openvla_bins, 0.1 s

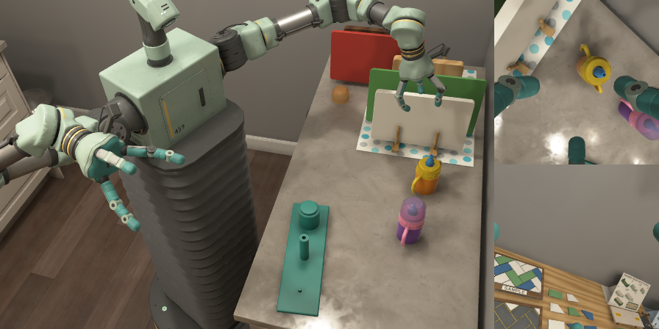R -173 34 917, 83 44 -34, -55 54 -63, 142, tips 0 -82 147, 71 41 147, -71 41 147. L 488 -182 1475, 34 72 61, 70 23 -67, 76, tips 0 46 146, 40 -23 147, -40 -23 146. Base. Camera 1259, -9 -70 -71

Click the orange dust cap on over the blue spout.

128 128 128 128 128 128 255 128 128 128 128 128 128 128 128 128 118 110 137 133 134 120 137 128 128 128 128 128 128 128 128 128 128 128 128
